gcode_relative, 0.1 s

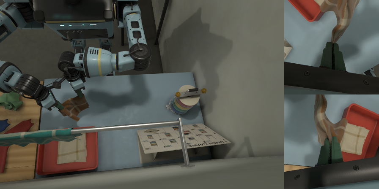R 527 -119 209, 18 34 -92, 83 45 33, 3. L 474 -25 221, 35 4 -94, -83 -46 -32, 2. Base. Camera 831 164 1106, -35 14 -93, 12 99 10

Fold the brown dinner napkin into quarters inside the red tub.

T1 G91 G1 X2.1 Y-4.2 Z1.6 A1.0 B-1.7 C-2.9 S0.0
T2 G91 G1 X5.4 Y-0.7 Z1.6 A0.8 B-1.8 C-2.9 S0.8
